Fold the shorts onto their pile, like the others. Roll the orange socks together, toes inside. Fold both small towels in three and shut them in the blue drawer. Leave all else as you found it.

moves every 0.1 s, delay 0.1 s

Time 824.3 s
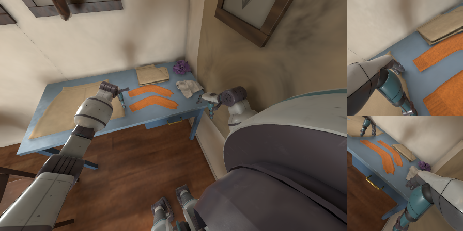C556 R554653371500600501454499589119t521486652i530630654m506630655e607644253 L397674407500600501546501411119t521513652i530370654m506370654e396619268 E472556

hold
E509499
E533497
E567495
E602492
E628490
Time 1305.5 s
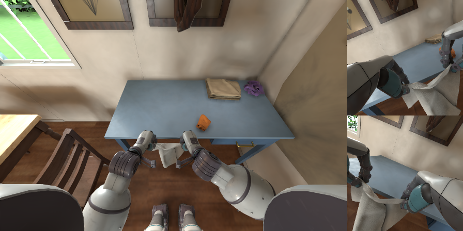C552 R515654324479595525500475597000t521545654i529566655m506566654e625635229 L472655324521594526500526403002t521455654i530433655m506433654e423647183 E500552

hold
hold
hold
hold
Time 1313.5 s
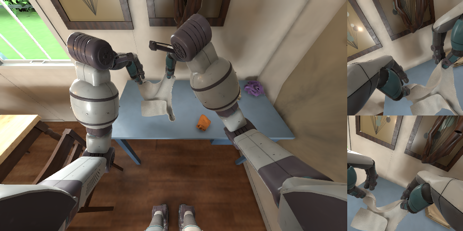C552 R496575377479596517500483598000t521545654i529566655m506566654e577615318 L459582376521596518500518402015t521459653i530424655m506424655e416633294 E500552

R500499500
Lt500502500i500499500m500499500
Lt500503500i500497500m500497500
hold
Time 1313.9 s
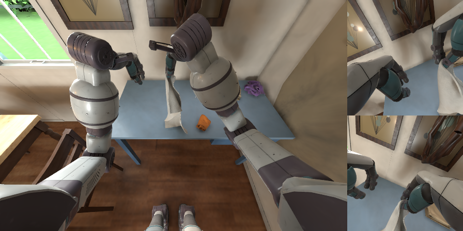C552 R496574377479596517500483598000t521545654i529566655m506566654e577615318 L459582376521596517500518402017t521461653i530423655m506423654e416633294 E500552

hold
Lm500499500
Lt500503500i500497500m500497500
Lm500497500
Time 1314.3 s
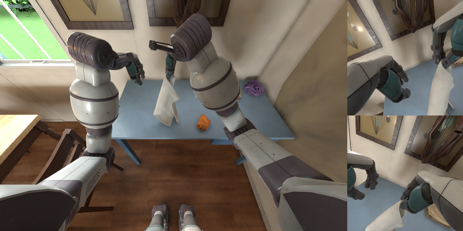C552 R496574377479596517500483598000t521545654i529566655m506566654e577615318 L459582376521596517500518402022t521463653i530421655m506421654e416633294 E500552

hold
hold
R500499500 L498499500t501503500i500497500m500497500
R500497500 L496498499501500500500t501501500i500499500m500499500
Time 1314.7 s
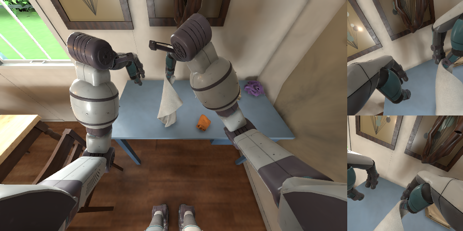C552 R496574377479596517500483598000t521545654i529566655m506566654e577615318 L459582376521596517500518402028t521466653i530418655m506418654e416633294 E500552

R500494501 L493496499503500500500t500504500i500496500m500496500
R500492501 L491495498504500500500t500501500i500499500m500499500
R500491501 L489495498504500500500t500504500i500496500m500496500
R500490501 L487497498504500500500t500501500i500499500m500499500
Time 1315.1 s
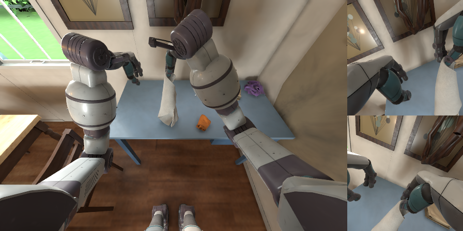C552 R496572378479596517500483598000t521545654i529566655m506566654e577613319 L456580376521595521500522402034t521469653i530415655m506415654e414633293 E500552

R500490501 L486499498504500500500t500504500i500496500m500496500
R500490501 L486500497505500500500t500501500i500499500m500499500
R500490502e503489508 L484501496506500500500t500504500i500496500m500496500
R500489502e507485509 L483504496506500500500t500501500i500499500m500499500
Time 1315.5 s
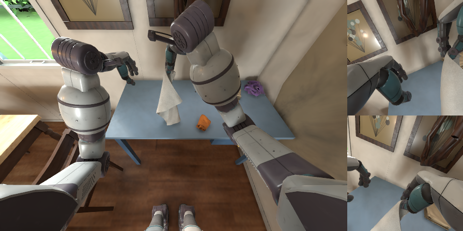C552 R496568378479596517500483598000t521545654i529566655m506566654e575611321 L451580375521594527500528404039t521472653i530412655m506412654e411635289 E500552

R500487502e509482510 L480504495507500500500t500505500i500496500m500496500
R500486502e508482510 L479505495508500500500t500501500i500499500m500499500
R500486502e508482511 L477507494508500500500t500505500i500496500m500496500
R500487501e507484510 L478508494507500500500t500507500i500494500m500494500
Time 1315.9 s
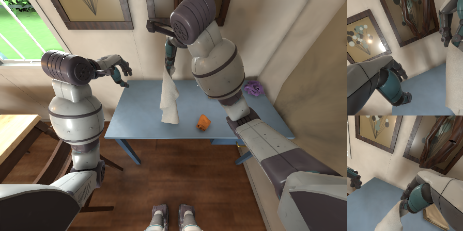C552 R496563379479596517500483598000t521545654i529566655m506566654e578604325 L443581374521591537500537407046t521475653i530409655m505409654e407639279 E500552

R500490501e504489506 L485505496505500500500i500493500m500493500
hold
Lt501502500
hold
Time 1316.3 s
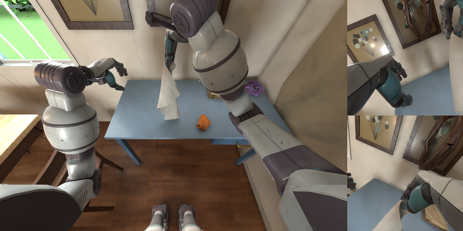C552 R496560380479596517500482598000t521545654i529566655m506566654e580600328 L438583373521588542500543410059t521481653i530402655m505402655e405642270 E500552

hold
hold
hold
R499499500 L500499499
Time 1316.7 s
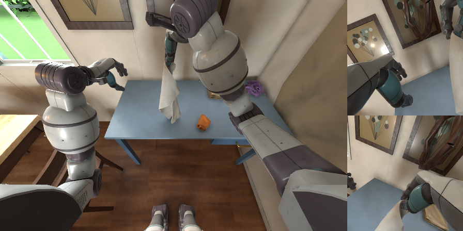C552 R496560380479596517500483598000t521545654i529566655m506566654e580600328 L438583373521589542500543409060t522482653i530402655m505402655e405642270 E500552

R500499500
R500499500
hold
hold
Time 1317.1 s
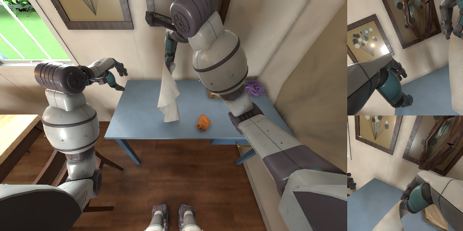C552 R496560380479596517500483598000t521545654i529566655m506566654e580600328 L438583373521589542500542409060t522482653i530402655m505402655e405642270 E500552

hold
hold
hold
hold
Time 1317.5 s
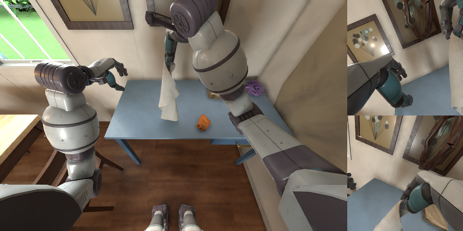C552 R496560380479596517500483598000t521545654i529566655m506566654e580600328 L438583373521589542500542409060t522482653i530402655m505402655e405642270 E500552

hold
hold
hold
hold
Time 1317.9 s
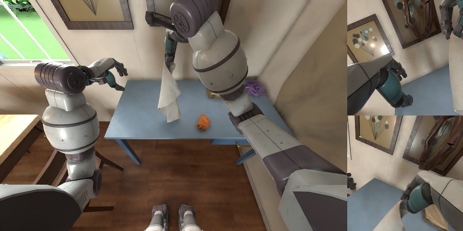C552 R496560379479596517500483598000t521545654i529566655m506566654e580600328 L438583373521589542500542409060t522482653i530402655m505402655e405642270 E500552

hold
hold
hold
hold
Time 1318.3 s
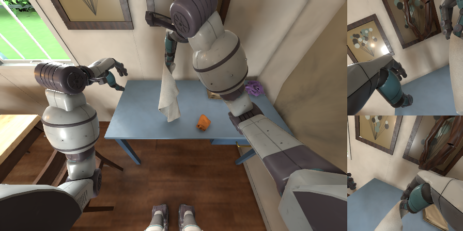C552 R496560379479596517500483598000t521545654i529566655m506566654e580600328 L438583373521589542500542409060t522482653i530402655m505402655e405642270 E500552

hold
hold
hold
hold
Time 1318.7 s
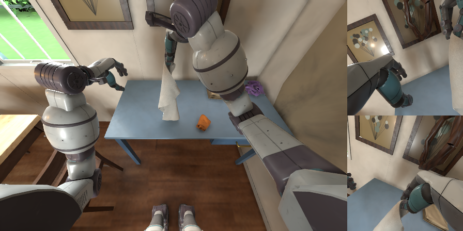C552 R496560379479596517500483598000t521545654i529566655m506566654e580600328 L438583373521589542500542409060t522482653i530402655m505402655e405642270 E500552

hold
hold
hold
hold
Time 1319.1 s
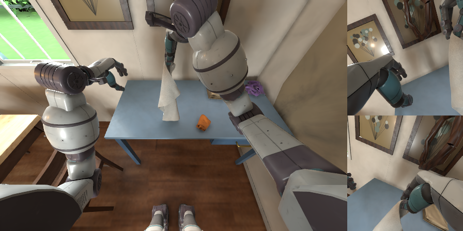C552 R496560379479596517500483598000t521545654i529566655m506566654e580600328 L438583373521589542500542409060t522482653i530402655m505402655e405642270 E500552

hold
hold
hold
hold
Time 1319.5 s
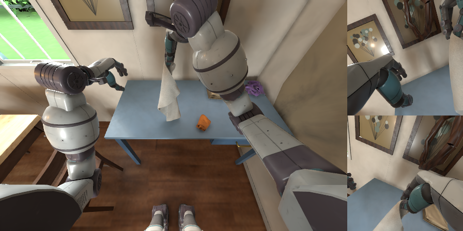C552 R496560380479596517500483598000t521545654i529566655m506566654e580600328 L438583373521589542500542409060t522482653i530402655m505402655e405642270 E500552

hold
hold
hold
hold
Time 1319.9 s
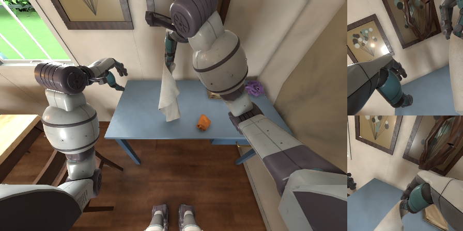C552 R496560380479596517500483598000t521545654i529566655m506566654e580600328 L438583373521589542500542409060t522482653i530402655m505402655e405642270 E500552

hold
hold
hold
hold
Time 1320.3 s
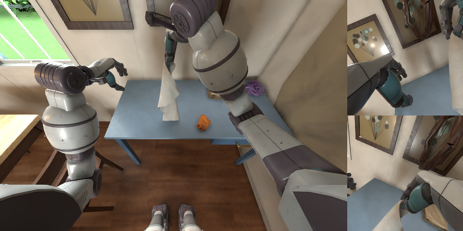C552 R496560380479596517500483598000t521545654i529566655m506566654e580600328 L438583373521589542500542409060t522482653i530402655m505402655e405642270 E500552

hold
hold
hold
hold
